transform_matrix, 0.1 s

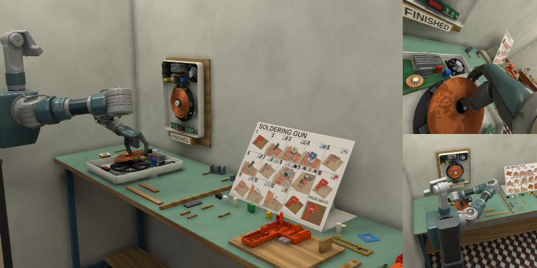R 475 -220 87, 14 -16 -98, 62 -75 21, 46, tips 16 16 124, 24 77 125, 7 77 125, -10 42 56, -22 42 51. Base. Camera -514 -1896 605, 61 76 -22, 78 -63 -1
matrix: 0.770 0.623 0.141 0.475 0.638 -0.754 -0.156 -0.220 0.009 0.210 -0.978 0.087; gripper: 0.046; thumb: 0.016 0.016 0.124; index: 0.024 0.077 0.125; middle: 0.007 0.077 0.125; ring: -0.010 0.042 0.056; little: -0.022 0.042 0.051
base: 0.000 0.000 0.000

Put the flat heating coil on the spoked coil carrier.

matrix: 0.775 0.619 0.124 0.475 0.632 -0.762 -0.144 -0.221 0.005 0.190 -0.982 0.083; gripper: 0.032; thumb: 0.017 0.040 0.119; index: 0.023 0.065 0.123; middle: 0.006 0.066 0.122; ring: -0.010 0.042 0.057; little: -0.021 0.042 0.051
